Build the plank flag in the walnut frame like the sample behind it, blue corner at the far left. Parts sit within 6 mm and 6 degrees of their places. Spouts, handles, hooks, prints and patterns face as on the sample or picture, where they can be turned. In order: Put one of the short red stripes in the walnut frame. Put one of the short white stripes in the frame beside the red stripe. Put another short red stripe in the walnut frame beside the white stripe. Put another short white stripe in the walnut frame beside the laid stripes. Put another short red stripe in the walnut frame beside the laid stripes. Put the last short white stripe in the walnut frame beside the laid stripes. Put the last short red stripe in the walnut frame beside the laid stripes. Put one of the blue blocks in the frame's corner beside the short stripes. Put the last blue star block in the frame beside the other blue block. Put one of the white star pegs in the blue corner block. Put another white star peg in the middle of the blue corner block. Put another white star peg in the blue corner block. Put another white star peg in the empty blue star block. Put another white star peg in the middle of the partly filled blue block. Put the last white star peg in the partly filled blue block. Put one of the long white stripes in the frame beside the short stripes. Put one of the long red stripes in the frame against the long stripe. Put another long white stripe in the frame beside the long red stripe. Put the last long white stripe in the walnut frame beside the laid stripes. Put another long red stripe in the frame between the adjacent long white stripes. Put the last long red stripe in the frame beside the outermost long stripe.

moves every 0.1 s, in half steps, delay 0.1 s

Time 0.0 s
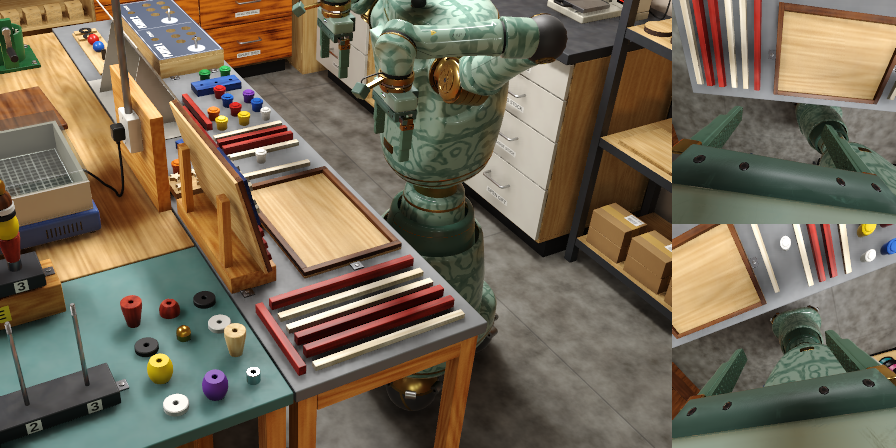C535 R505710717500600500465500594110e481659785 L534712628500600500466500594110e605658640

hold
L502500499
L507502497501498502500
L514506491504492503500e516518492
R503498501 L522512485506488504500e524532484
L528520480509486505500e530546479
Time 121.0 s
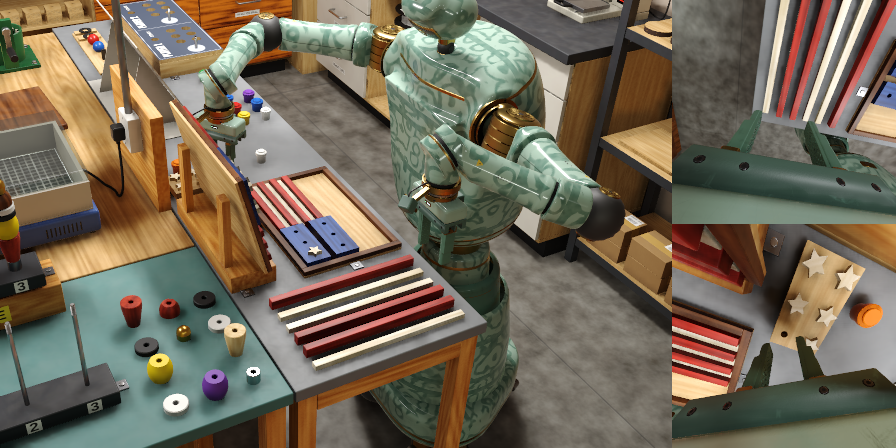C535 R439761687501600500412501547034e463704753 L551736570500600499455501589060e619703556

R481514529503504501500
R491510513
R495504507
hold
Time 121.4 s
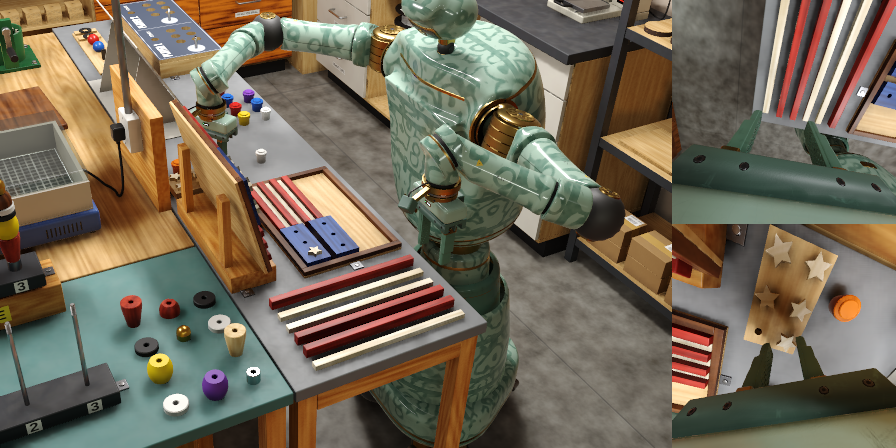C535 R435764693500600500413500549034e465706758 L551736570500600499455501589060e619703556

hold
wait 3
R500508500498500501500
R500516500
R503520501
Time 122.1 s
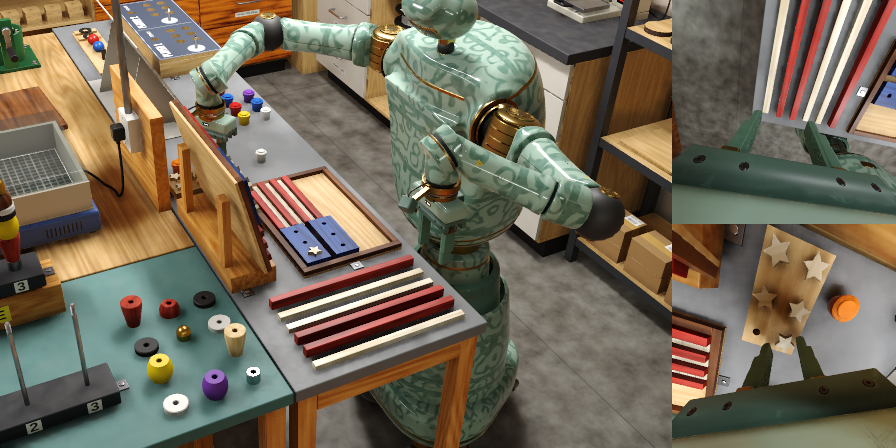C535 R434764693500600500413500549034e465707759 L551736570500600499455501589060e619703556

R503520501
R500512500
R500504500
hold
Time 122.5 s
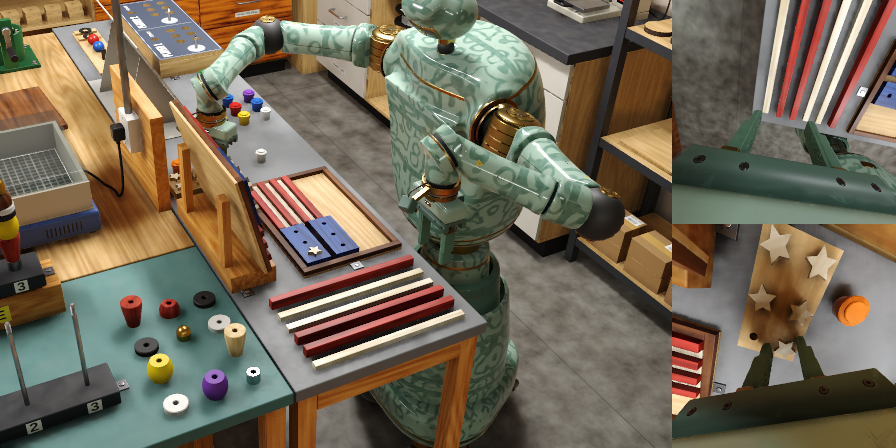C535 R434768694500600500413500549034e465709759 L551736570500600499455501589060e619703556

R503500501500500500466
hold
hold
hold
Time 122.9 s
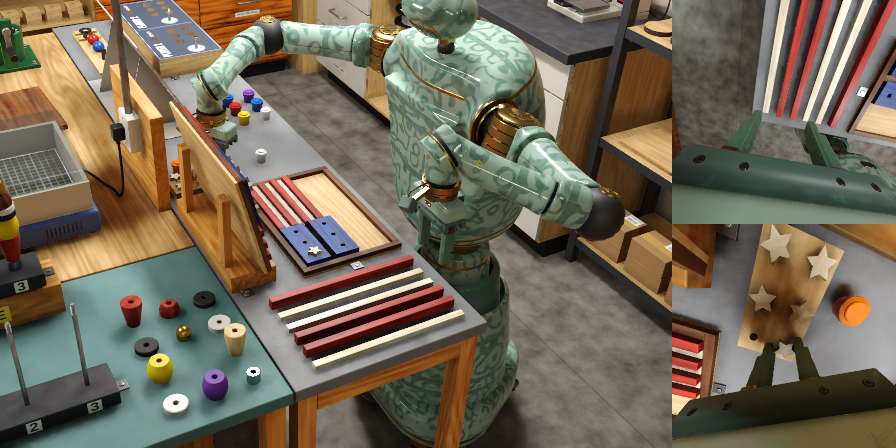C535 R434768694500600500413500549027e465709759 L551736570500600499455501589060e619703556

R500498500
R500494500
R500490500
R501482502
R503474501
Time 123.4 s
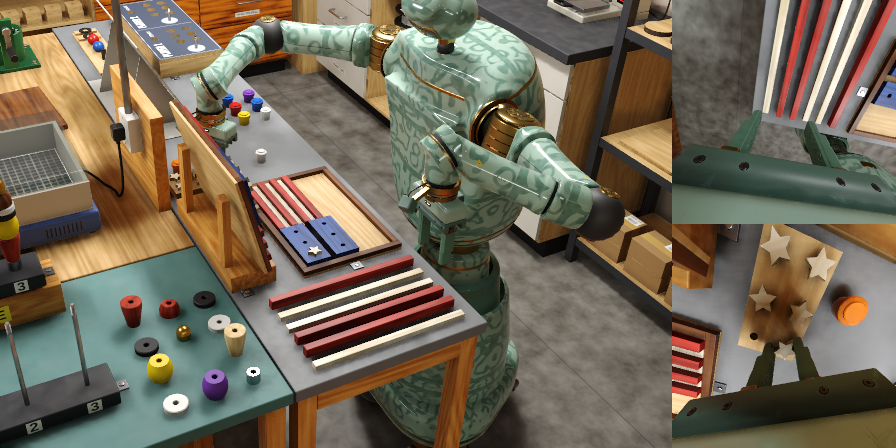C535 R434768693500600500413500549027e465708759 L551736570500600499455501589060e619703556

R503466496
R506462490
R526470466500494500500
R547480437500490500500
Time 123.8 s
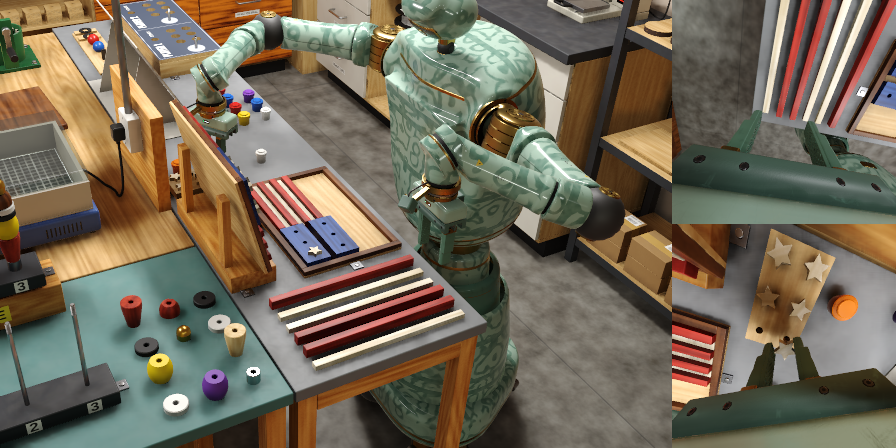C535 R435761693500600500413500549027e465705758 L551736570500600499455501589060e619703556

R559490420502490499500
R563496414500488500500
R563500414500488500500
R564500416499488498500
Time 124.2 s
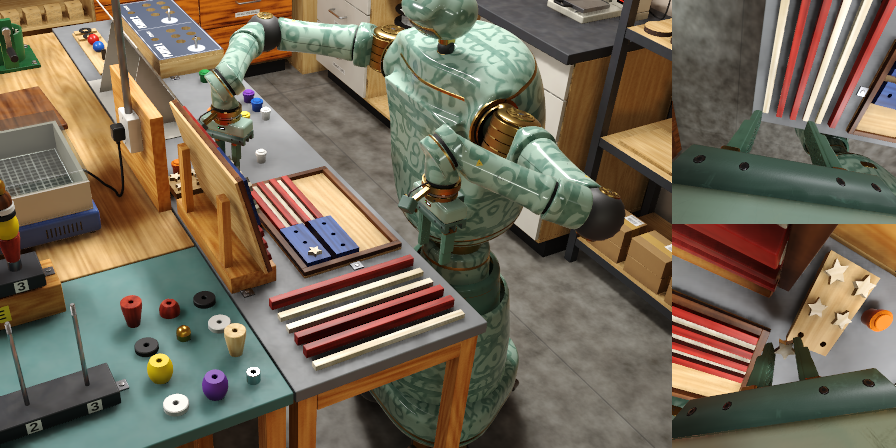C535 R446758677500600501409500542027e463702747 L551736570500600499455501589060e619703556

R562500417499488498500
R561498415498488501500
R563498414498488501500
R564498416500488500500
